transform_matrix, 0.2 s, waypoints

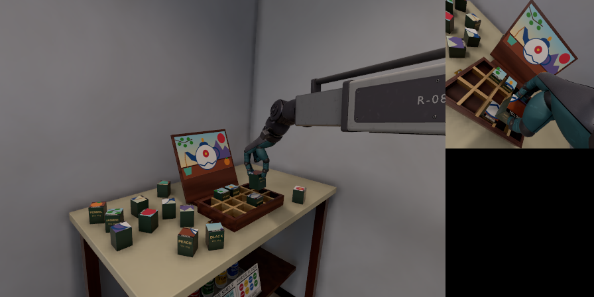R 748 2 131, -6 -11 -99, 93 37 -9, 37, tips 15 17 122, 24 69 123, 6 70 123, -8 28 65, -16 31 56. Base. Camera 58 418 390, 90 -38 -22, -38 -93 4
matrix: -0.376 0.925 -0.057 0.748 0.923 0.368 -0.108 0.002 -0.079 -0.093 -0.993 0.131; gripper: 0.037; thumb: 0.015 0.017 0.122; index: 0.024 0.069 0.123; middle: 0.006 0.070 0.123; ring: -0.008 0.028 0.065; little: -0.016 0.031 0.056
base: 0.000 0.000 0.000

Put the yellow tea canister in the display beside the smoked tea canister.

matrix: -0.410 0.911 -0.050 0.759 0.908 0.402 -0.117 -0.024 -0.086 -0.093 -0.992 0.094; gripper: 0.022; thumb: 0.016 0.029 0.120; index: 0.023 0.063 0.122; middle: 0.006 0.064 0.121; ring: -0.008 0.029 0.064; little: -0.016 0.030 0.058
